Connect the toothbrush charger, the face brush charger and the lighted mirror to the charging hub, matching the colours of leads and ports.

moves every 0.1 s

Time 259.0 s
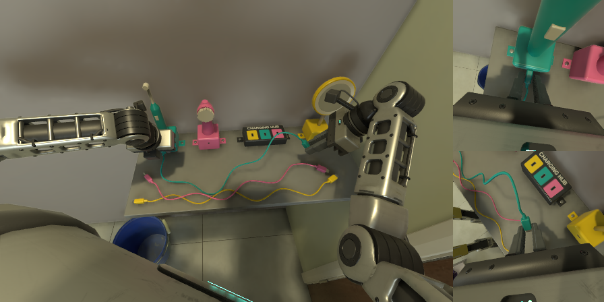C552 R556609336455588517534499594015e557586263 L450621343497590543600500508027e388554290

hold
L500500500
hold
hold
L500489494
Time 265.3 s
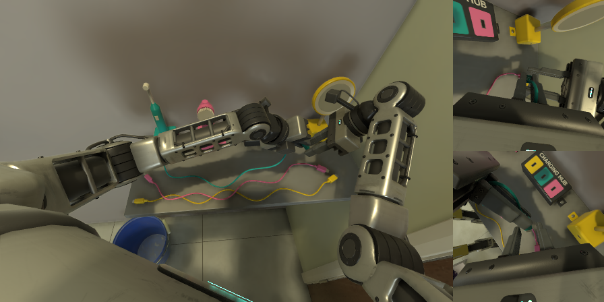C552 R556609336454587517534500594032e557586263 L554605338575561526566429477010e444583305

R500501500
hold
hold
R506488498e511499500 L491497504500499502500
R512478495501500499500e522498499 L483494509501497505500
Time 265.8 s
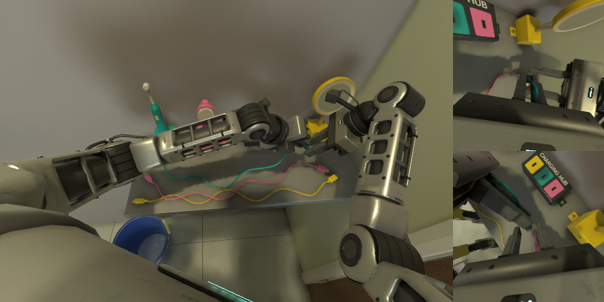C552 R557608335454587517534500594032e559586263 L553605338574562527567429478010e443583305

R515478493504496495500e525500495 L482496512501495510500
R514485492507492492500e524503491 L486501511502493514500
R512492493510489490500e526505485 L488503511502492515500
R510498493511489490500e528505481 L488503511502492516500
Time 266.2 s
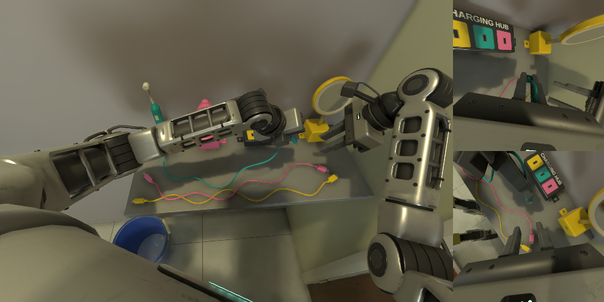C552 R563601332462590522524487596032e570587260 L546604343559573535580443483010e445579308

R508501493511489489500e529505479 L487502511502492516500
R507503494511489489500e523505480 L488502511503492516500
R505503494510488489500e515505482 L488502511503492516500
R504502493510488490500 L488502511502492516500
